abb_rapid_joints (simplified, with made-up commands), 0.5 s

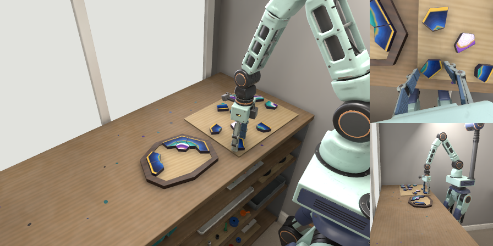R joints 10 31 -1 130 2 19 -22, 378 -70 36, -1 0 -100, 14 -99 0, 78. Torso joints 432. Base. Camera 41 708 754, 49 -63 -61, -79 -61 -1
MoveAbsJ [10.2,31.1,-1.4,130.4,2.5,19.1,-21.8], v10, fine, tool0;
g_MoveTo 77.7;
Set_torso [432.2];
Set_base [0.0,0.0,0.0];

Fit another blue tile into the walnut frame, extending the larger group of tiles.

g_MoveTo 61.7;
